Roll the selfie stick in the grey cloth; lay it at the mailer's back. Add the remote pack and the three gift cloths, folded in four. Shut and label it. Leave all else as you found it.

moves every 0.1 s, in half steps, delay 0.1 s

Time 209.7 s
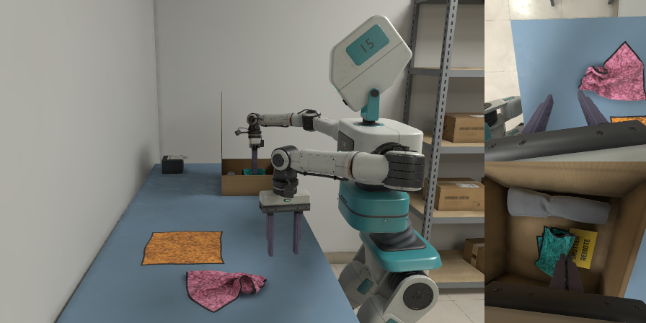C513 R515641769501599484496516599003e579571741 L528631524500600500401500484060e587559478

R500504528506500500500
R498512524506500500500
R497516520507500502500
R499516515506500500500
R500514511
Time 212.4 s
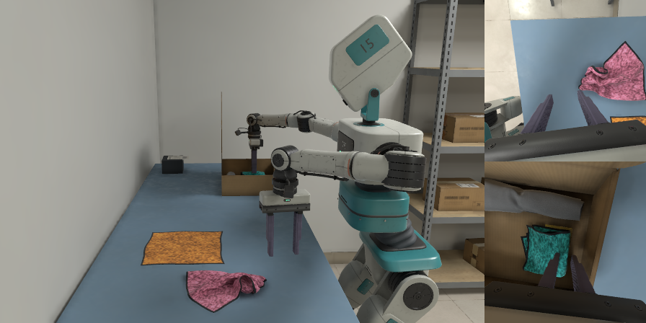C513 R515643783500600496496504600027e573572739 L528631524500600500401500484060e587559478

R499478498504500500500
R500462496504500500500
R503448490504500500504
R502438482
R504434475502500499507e519472506
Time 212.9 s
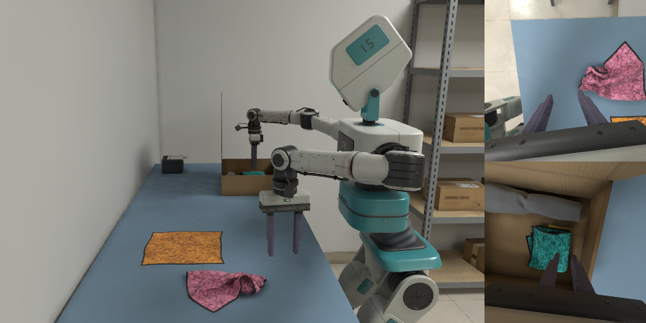C513 R515633781500600500496500600027e579567741 L528631524500600500401500484060e587559478

R505434466
R504438460499500498504
R502444454
R503450450
R502462454498500501500
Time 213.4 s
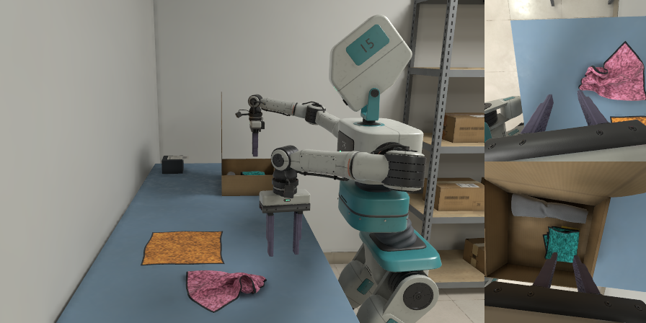C513 R515616770500600501496499600038e584562742 L528631524500600500401500484060e587559478

R502476465
R501490480
R500498494
hold
hold
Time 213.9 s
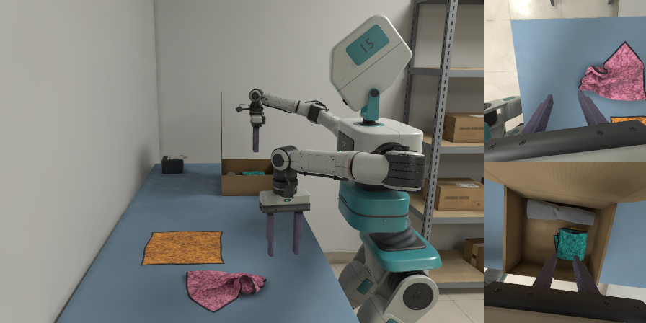C513 R516611764500600500496500600038e586562743 L528631524500600500401500484060e587559478

R501500478500496500500 L496500501
R502500452500492500500 L492500503500500500496
R503498428500488500500 L487500505
R503498409500484500500 L484500508500502500494
R502500401499482498500 L482500509
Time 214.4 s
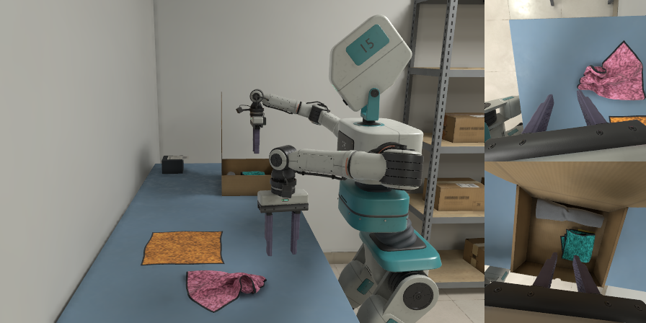C513 R516611752500600500488500599038e589564744 L526631525500600500401500484054e584558479

R502500401497484499497 L480500509500500500497
R501500399498484501500e495492498 L481500511
R502500401498482501500e492482495 L481500511500502500497
R500500402497482499500e482484492 L479500512
R500500402497482499500e472488489 L477500513
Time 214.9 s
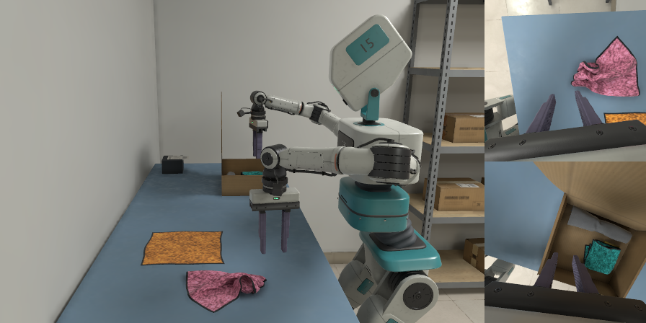C513 R517611724500600501472499596035e587562743 L520631528501600500401500485048e578555482

R498500403497482499500e472482487 L478500515
R499500404498482501497e468476482 L478500515501500502495
R498502403500478500500 L478500515
R496502403500474500500 L476502515500502500497
R490506403498472501500 L475502518
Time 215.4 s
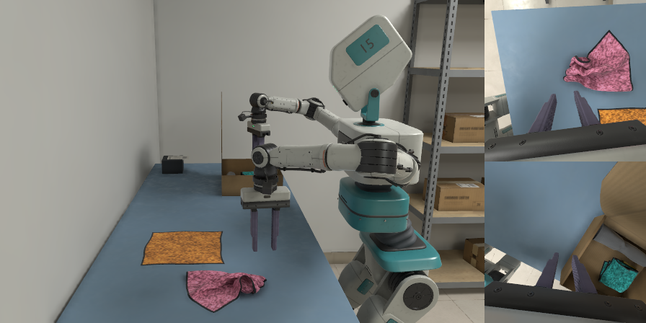C513 R516611697500600501454499589032e576555737 L514631532500600500401500485040e572554486

R486510403497470499496 L473502520500502500497
R481512403497468499500 L473504520
R479516401498468501500e441478449 L472506521501502502497
R475518403498470501500e441480443 L472506523
R472520406498470501495e439490439 L472506523500502500497
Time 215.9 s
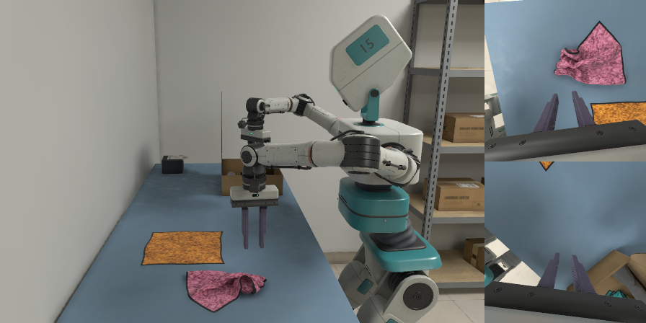C513 R512615670500600501430500571028e560549724 L506632538500600500401500487034e564553492

R470522407498470501500e442496436 L470508524
R469524409498470501500e445500431 L468508524500502500497
R468524414498468501500e448506429 L470508524
R467526416499468503497 L470510524501500502497
R464528420499470503500 L470512524501502502500
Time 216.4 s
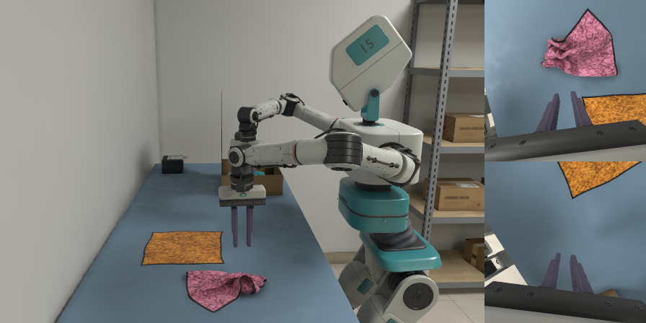C513 R503621644501600500412501547020e544550704 L498634544501600500401500489025e556553500

R463532422498472501500 L470514522500502500497
R459536423498470501500 L468514523500502500500
R456542427501470502496 L468518523501502502497
R452546428501470502500 L468522523501502502500
R448550429498470501500 L470524522500502500497
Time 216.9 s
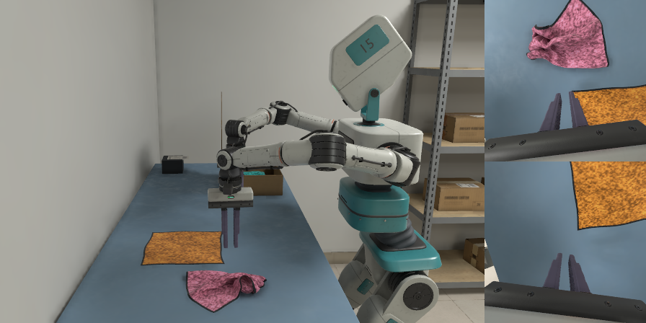C513 R492632623501600500402501520016e534558681 L489639551500600500400500491019e548557509

R443554433498472501500 L468526523
R443554438499472503497 L468526523501502502500
R454544451499476503500 L473522519
R467532468501484502500 L481516513
R480516486501492504500 L492508507
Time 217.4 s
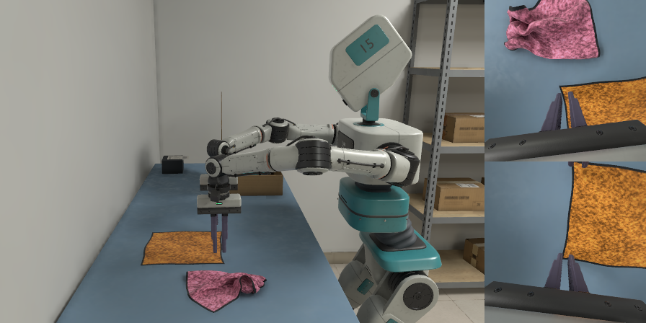C513 R478645606502600500400502495013e533571655 L481645556500600500400500492016e543561517

R492504496 L496502501500500500497
hold
hold
L502500499500502500497
hold
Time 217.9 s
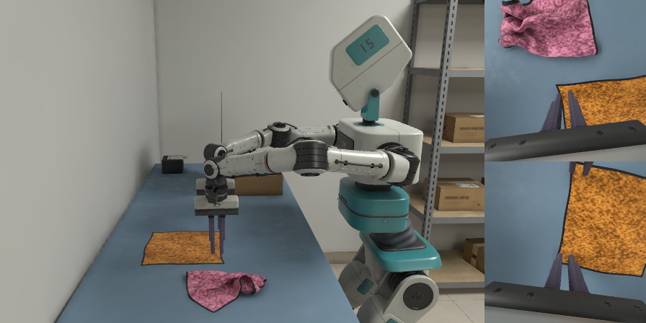C513 R477646605500600500400500492013e533572654 L481646557500600500400500492013e542562517

hold
hold
R498512501 L497512499
R498524501 L496524500
R500526500 L496526500e495506508
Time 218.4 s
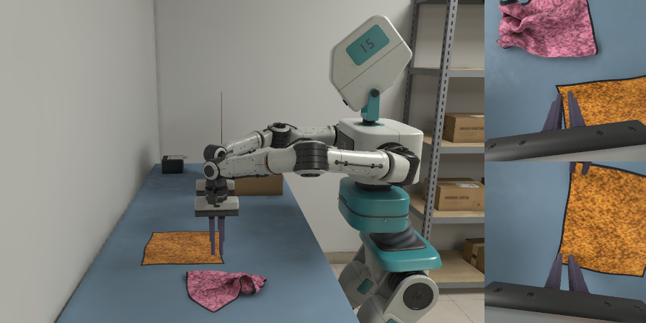C513 R477649605500600500400500492013e533573654 L480649557500600500400500493013e542563518

R498520501 L496520500
R500516500 L498514501
R500512500 L501512502
L500506500
R502504499 L502504499
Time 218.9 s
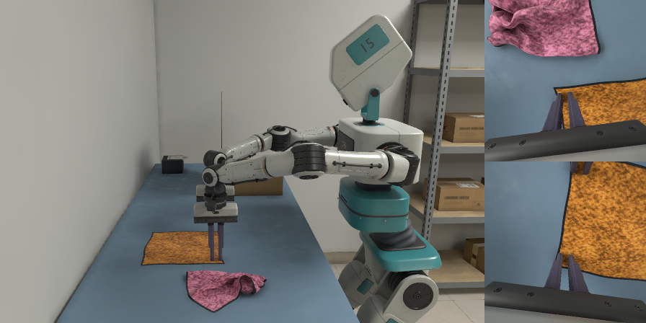C513 R476652605500600500400500492013e533575654 L480652557500600500400500493013e541564519

R508504499 L509504501
R517504500 L518504502
R529504502 L528504500
R537506503 L538504499
R548506504499500498500 L549504499
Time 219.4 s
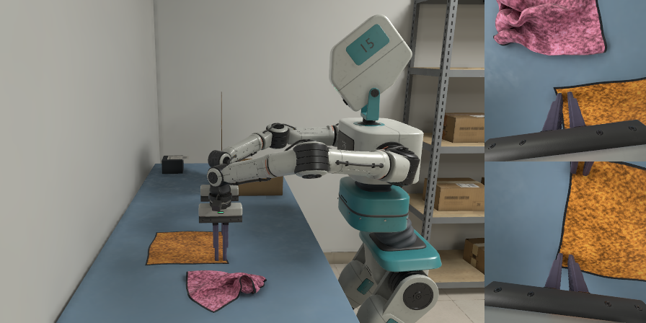C513 R482652605499600500400499492013e532573660 L485652557500600500400500493013e543562515

R556504503 L556504501
R559506504 L558504502
R559506504e501478532 L561504503
R561504503e501478527 L560504501
R561504503 L560504501499498498500
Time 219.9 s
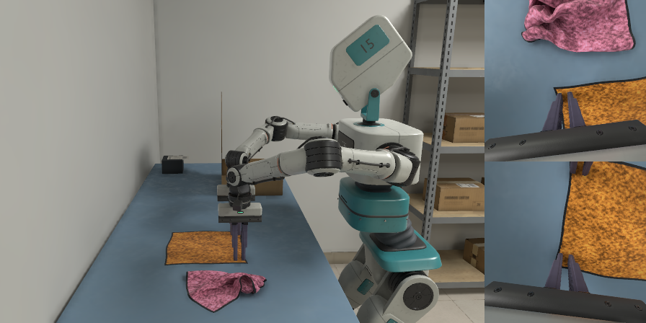C513 R497652606499600500400499492013e532567671 L501652558499600500400499493013e549559506

R561506503 L560504501
R559506504 L560504501
R557506505 L558504500
R553506504 L554504501
R546506502 L543504501
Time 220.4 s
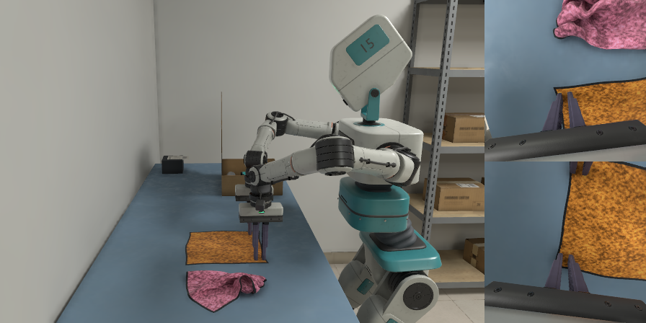C513 R512652607499600500400499492013e533564676 L516652558499600500400499492013e555556500

R537506503 L534504500e510492492
R527504503 L528504500
R518504502 L522504501
R511506500
L504504499
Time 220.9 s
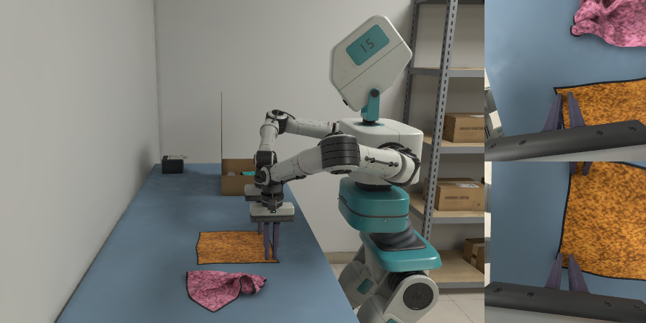C513 R518652607500600500400500492013e533563678 L522652559500600500400500492013e556555499

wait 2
R503498501 L501498497
R503492501500502500506 L501490497500502500507
R496482500500502500500 L496480500
R487472500500502500521 L487472500500502500522
R466472500 L466474500
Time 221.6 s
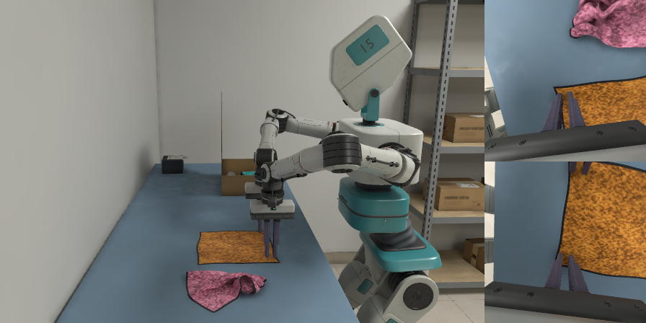C513 R518648607500600500400500494024e533561678 L521648559500600500400500493017e557554498

R444476497500500500519 L444478497500500500527
R437488498 L439488497
R442498498500500500509 L441498496500500500508
R442502500 L440502499
R441504502500500500504 L442504498500500500505
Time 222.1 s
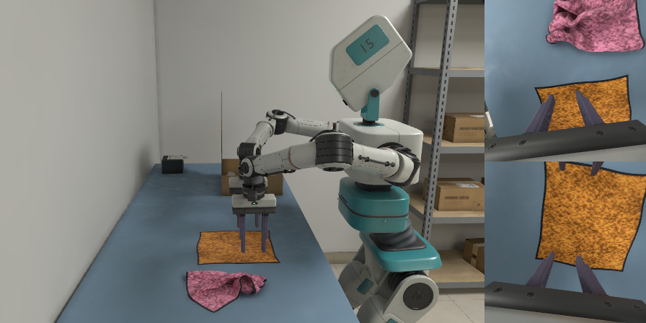C513 R502645607501600500400501494052e532563674 L505645558500600500400500493052e552555504

R449506502 L452504498
R466504500 L465504498
R484502502 L482502498
hold
hold
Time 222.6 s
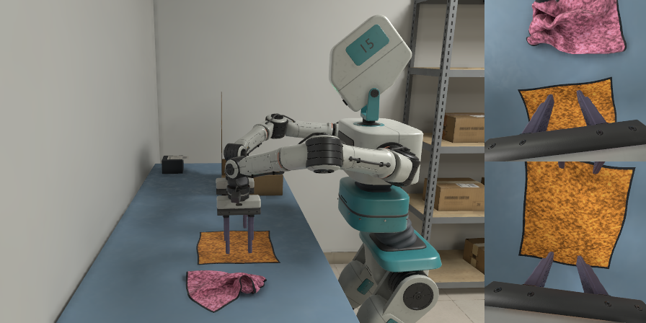C513 R494646607501600500400501494056e532566670 L497646558501600500400501494057e549557508

hold
R499514498 L498516501500500500497
R497528497 L496528501500500500497
R497528499 L498528501
R500520500 L498520501
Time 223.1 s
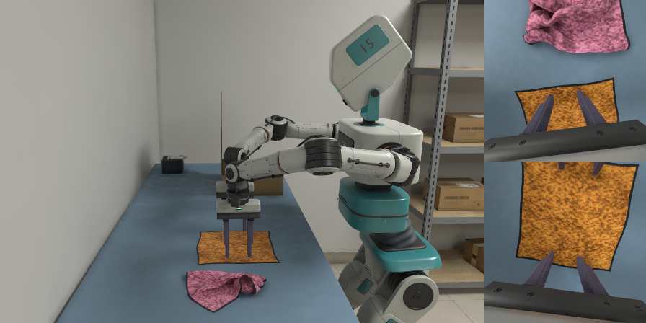C513 R493651607501600500400501494056e532568670 L497650558501600500400501494055e548559508

R500514500 L501514502e498496505
R500510500 L500508500e499496503
R500506500500500500497 L500506500
hold
hold
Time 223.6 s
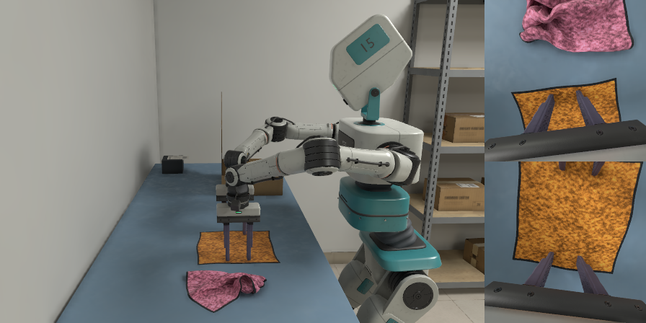C513 R493652607500600500400500494056e532569669 L497652558500600500400500494054e547559509

hold
hold
hold
R500506500500500500492 L500504500500500500492
hold
hold
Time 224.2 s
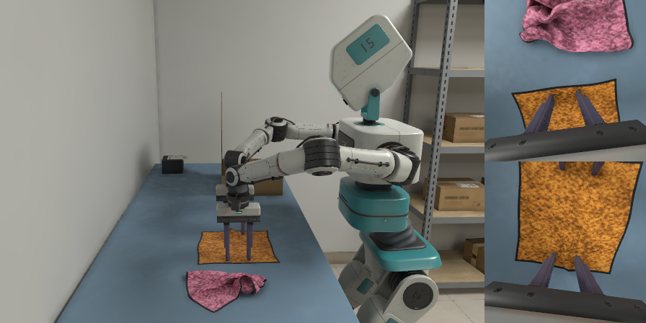C513 R493652607500600500400500494045e532569669 L497652558500600500400500494054e547559509

hold
hold
hold
hold
hold
R501506502500500500492 L502504499500500500492
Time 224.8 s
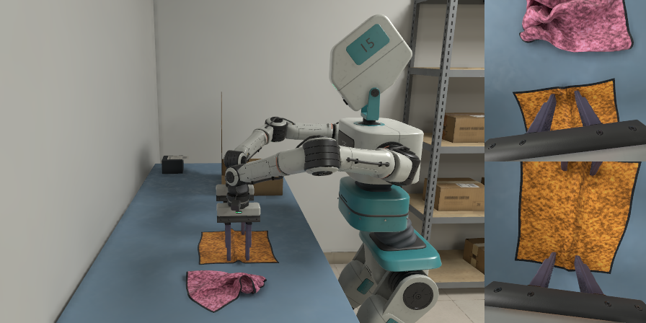C513 R493652607500600500400500494045e532569669 L497652558500600500400500494046e547559509

hold
hold
hold
hold
hold
R500506500500500500493 L500504500499500498493
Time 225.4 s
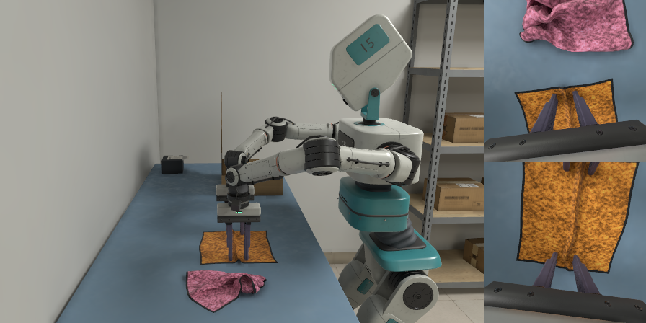C513 R493652607500600500400500494037e532569669 L497652558499600500400499494038e547559509

hold
hold
hold
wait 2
R500506500500500500493 L500504500502500499493
hold
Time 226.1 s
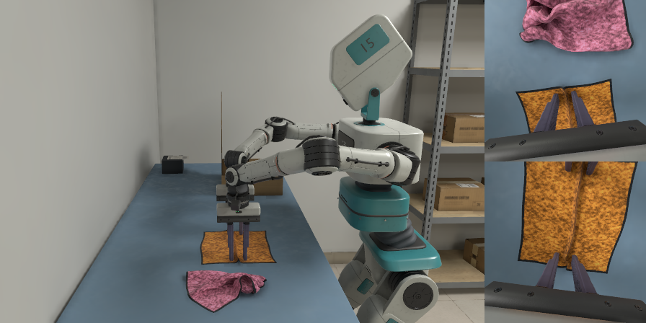C513 R493652607500600500400500494031e532569669 L497652558500600500400500494024e547559509

R500506500500500500493
hold
hold
hold
R498506501499500498492 L502504499500500500492
hold
